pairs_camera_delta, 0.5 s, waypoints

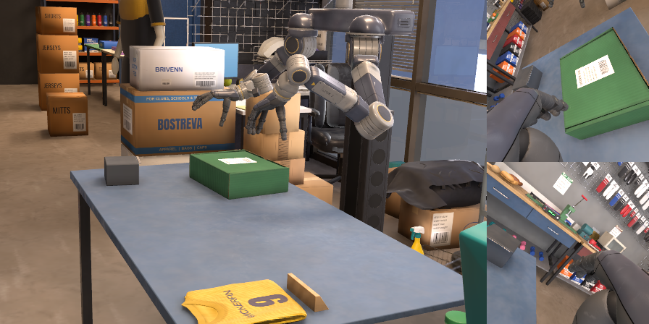R -131 -174 2349, -54 84 12, -82 -49 -29, 96, tips 15 -12 123, 21 106 124, 4 106 125, -12 107 121, -28 104 102. L 81 -88 1931, -4 97 24, 70 20 -69, 96, tips 15 12 123, 21 -104 125, 4 -106 126, -13 -107 122, -27 -101 104. Base. Camera 1385, 3 -97 -23

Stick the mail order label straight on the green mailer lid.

R: position x=+0 y=+0 z=+0 thumb thumb_x=+0 thumb_y=+0 thumb_z=+0 index index_x=+0 index_y=+0 index_z=+0 middle middle_x=+0 middle_y=-1 middle_z=+0 ring ring_x=+0 ring_y=+0 ring_z=+0 little little_x=+0 little_y=+0 little_z=+0 | L: position x=+1 y=+1 z=-2 rotation rx=-0.2 ry=+0.0 rz=-0.2 thumb thumb_x=+0 thumb_y=+0 thumb_z=+1 index index_x=+0 index_y=-1 index_z=+0 middle middle_x=+0 middle_y=+0 middle_z=+0 ring ring_x=+0 ring_y=+0 ring_z=+0 little little_x=-1 little_y=-3 little_z=-1
